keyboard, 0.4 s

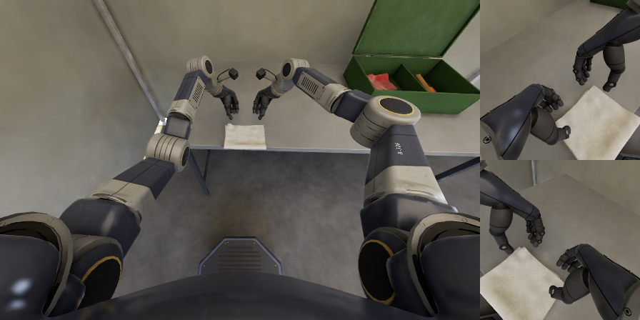R 81 494 565, -26 91 -32, -27 25 93, 43, tips 15 18 125, 21 76 126, 4 76 126, -13 76 122, -28 78 110. L -30 494 565, 24 91 -34, -34 -26 -91, 43, tips 14 -18 124, 21 -76 125, 4 -76 125, -13 -76 122, -28 -79 109. Base. Head 0 57. Camera 582, 0 84 54, 100 0 0

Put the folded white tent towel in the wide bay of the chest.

R> a6 s9 i3 little 1 1 0 L> a7 r4 s7 i2 j1
